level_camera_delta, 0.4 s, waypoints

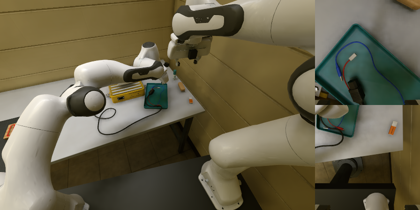R 147 358 619, 0 100 0, 98 0 22, 80. L 7 594 800, 20 96 20, 64 3 -77, 80. Camera 1514, 0 74 68, 100 0 0

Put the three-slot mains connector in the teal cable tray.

done
